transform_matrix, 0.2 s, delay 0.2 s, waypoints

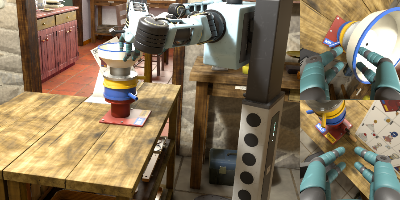R 459 -72 264, 21 50 -84, 92 -39 -1, 18, tips 18 -17 131, 19 17 131, -19 17 131, -19 -17 131. L 388 244 306, 35 -23 -91, 76 -50 42, 28, tips 18 23 131, 19 -22 131, -19 -22 131, -19 22 131. Base. Camera -511 1436 631, 52 -79 -33, -83 -56 2
right matrix: 0.332 0.920 0.208 0.459 0.771 -0.392 0.503 -0.072 0.544 -0.006 -0.839 0.264; gripper: 0.018; thumb: 0.018 -0.017 0.131; index: 0.019 0.017 0.131; middle: -0.019 0.017 0.131; ring: -0.019 -0.017 0.131
left matrix: 0.551 0.757 0.352 0.388 0.835 -0.499 -0.233 0.244 -0.001 0.422 -0.907 0.306; gripper: 0.028; thumb: 0.018 0.023 0.131; index: 0.019 -0.022 0.131; middle: -0.019 -0.022 0.131; ring: -0.019 0.022 0.131
base: 0.000 0.000 0.000

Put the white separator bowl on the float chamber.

right matrix: 0.327 0.921 0.212 0.459 0.771 -0.390 0.504 -0.071 0.547 -0.002 -0.837 0.264; thumb: 0.018 -0.018 0.131
left matrix: 0.550 0.754 0.359 0.387 0.835 -0.497 -0.237 0.246 0.000 0.430 -0.903 0.344; thumb: 0.018 0.022 0.131; ring: -0.019 0.023 0.131
